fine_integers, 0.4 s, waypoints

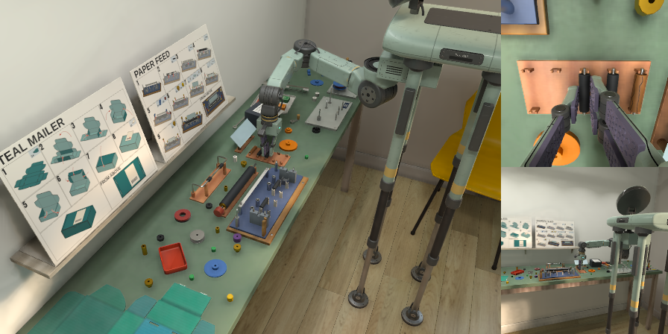R 564 242 811, 0 0 -100, 100 -1 0, 13. Base. Camera 16 1574 1826, 34 -72 -61, -91 -42 0
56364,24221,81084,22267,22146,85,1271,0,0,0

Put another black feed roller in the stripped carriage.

56194,24583,82982,22267,22139,86,897,0,1,0
